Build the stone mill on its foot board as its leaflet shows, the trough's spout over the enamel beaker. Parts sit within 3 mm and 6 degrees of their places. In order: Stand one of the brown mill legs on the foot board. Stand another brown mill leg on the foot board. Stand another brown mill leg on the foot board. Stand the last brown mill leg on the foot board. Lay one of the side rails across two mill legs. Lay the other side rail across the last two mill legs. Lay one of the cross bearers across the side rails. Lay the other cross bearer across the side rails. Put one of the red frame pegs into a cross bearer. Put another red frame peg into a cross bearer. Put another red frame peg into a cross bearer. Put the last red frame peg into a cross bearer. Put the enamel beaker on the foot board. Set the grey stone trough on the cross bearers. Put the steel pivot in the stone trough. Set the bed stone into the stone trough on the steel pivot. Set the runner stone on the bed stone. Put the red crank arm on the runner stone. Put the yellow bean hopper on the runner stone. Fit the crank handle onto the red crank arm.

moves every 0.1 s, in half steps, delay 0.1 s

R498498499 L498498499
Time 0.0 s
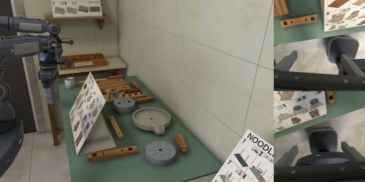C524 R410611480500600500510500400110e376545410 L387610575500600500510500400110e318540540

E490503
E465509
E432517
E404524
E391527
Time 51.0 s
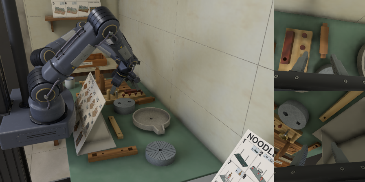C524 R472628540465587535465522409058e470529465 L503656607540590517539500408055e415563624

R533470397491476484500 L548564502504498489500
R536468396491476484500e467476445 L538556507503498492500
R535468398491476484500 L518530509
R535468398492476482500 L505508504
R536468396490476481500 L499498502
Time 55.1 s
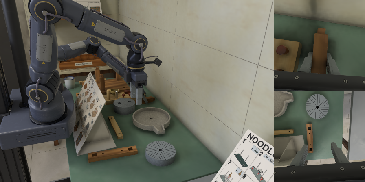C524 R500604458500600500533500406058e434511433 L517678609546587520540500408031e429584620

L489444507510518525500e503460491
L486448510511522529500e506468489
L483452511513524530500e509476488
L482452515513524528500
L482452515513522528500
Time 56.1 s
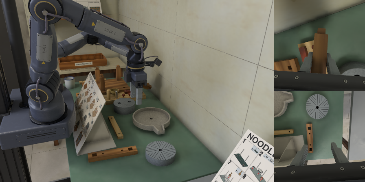C524 R500604458500600500533500406058e434511433 L509652617511595529496529404031e431567615

L466480541513522530500
L465484543513522530500e506504496
L465486543513522528500e503504499
L464490542513524528500
L465490543513524528500
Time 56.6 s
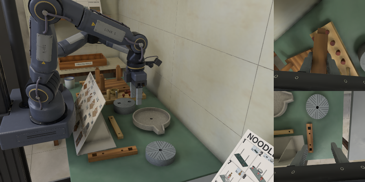C524 R500604458500600500533500406058e434511433 L501647628492592539468535412031e432566613

L465492543513522528500
L465492545513522528500
L465494543513522528500
L465494543513522530500
L465496543513524530500e502508501
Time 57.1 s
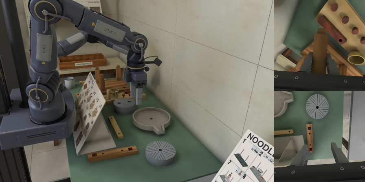C524 R500604458500600500533500406058e434511433 L492645640479582553441532426031e432565613

L467496543513524528500e499508504
L465496543513522528500e501506503
L467496543513522528500e502502501
L470502542513524528500e501506503
L471506540513524528500e501510503
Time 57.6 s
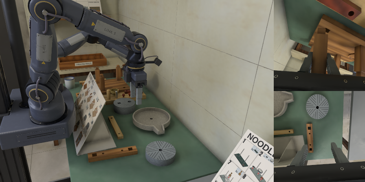C524 R500604459500600500534500406058e434511433 L483645652471568567419520444031e432566613

L475516534513522530500
L483528524511520527500
L491540514511518523500
L494544506509514516500
L497530501504508508500
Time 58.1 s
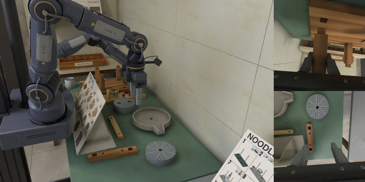C524 R500604459500600500533500406058e434512433 L478651660470552580407503463031e434571613

L498508499
L498498499500500500500
hold
L498500499
L498506499
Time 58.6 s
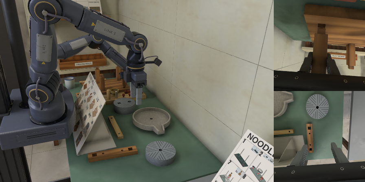C524 R500604458500600500533500406058e433512433 L478655660471550582406500467031e436574612

L498512499
L498516499
L498516499
L498516499
L498518499
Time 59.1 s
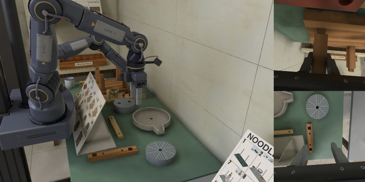C524 R500604458500600500533500406058e434512433 L478659660471550582406500466031e437577612

L498518499e501522503
L498514499
L498508499
hold
L498506499498500499500
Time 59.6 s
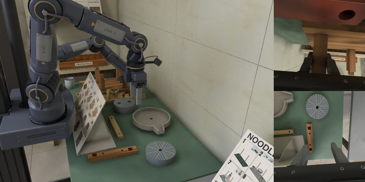C524 R500604458500600500533500406058e434511433 L478662660471549582406500466031e437580612

hold
hold
L498498499500500500500
hold
hold
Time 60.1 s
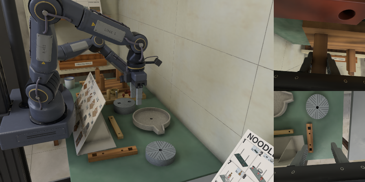C524 R500604458500600500533500406058e434511433 L478662661471550582406500466031e437580612

hold
L498500499500500500517
hold
hold
hold
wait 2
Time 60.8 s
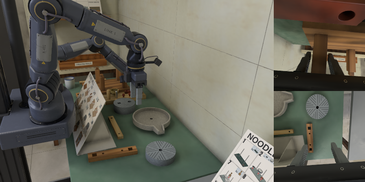C524 R500604458500600500533500406058e434511433 L478663660471550582406500466048e437580612

hold
hold
L508484473
L511474446498500499500
L489474430489502496503
L458480427479500493505e464442523
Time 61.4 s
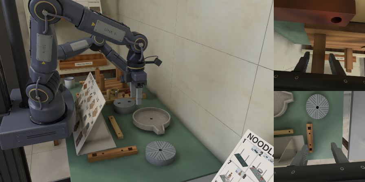C524 R500604458500600500533500406058e434511433 L479659653471551581406500467048e438577610

L429492436472498490500
L413506447468498488504
L406512453466500488500
L404512453466500488503e415452541
L403510452464498487500e410456538
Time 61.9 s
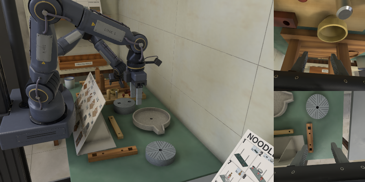C524 R500604458500600500533500406058e434511433 L460659638478573565405500467060e424561619

L403510452464498487503e408458531
L405510451464498487500e406460525
L407510451465500490500e406464519
L407508451465500490500
L405508451464500487500
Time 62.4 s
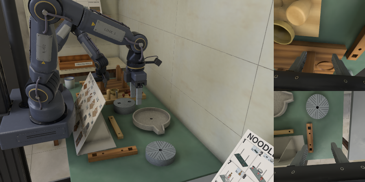C524 R500604459500600500533500406058e434511433 L435662625487591538406500467063e399550626

L408508450466500488500
L410506450466500488500e408470490
L413506454468500488500e411474487
L419510458470498489500e427482484
L443528469479500494500e454510503
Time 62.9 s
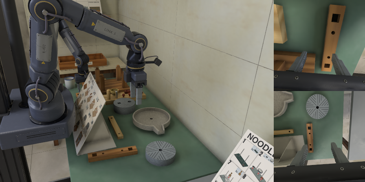C524 R500604459500600500533500406058e434511433 L411664613498600509406501467063e374541625

L472542483486500497500
L490532492
hold
hold
L498498499
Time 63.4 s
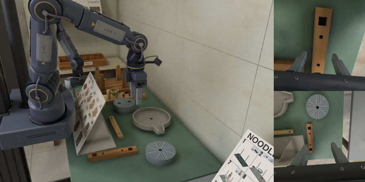C524 R500604459500600500533500406058e434512433 L405670609500600500406500466063e368545627

L498502499
L498520499
L498538499501500498500
L497548501
L497546501500500500460
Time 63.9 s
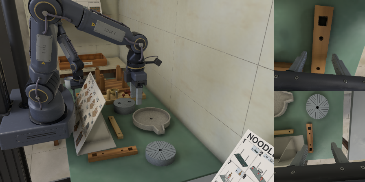C524 R500604459500600500533500406058e434512433 L405676609500600500406500466063e369550629

L498528499500500500460
L498510499500500500460
L498502499502500501460
L499500497500500500460
L499500497500500500490
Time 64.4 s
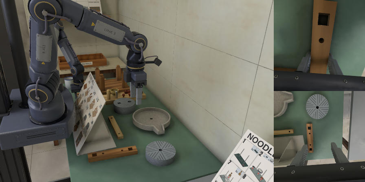C524 R500604459500600500533500406058e434512433 L405681610500600500406500466039e369557633

L499500497500500500490
L499500497500500500490
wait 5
L500468500
L499434502500496500500e495426466
L504412508501484498500e488406451
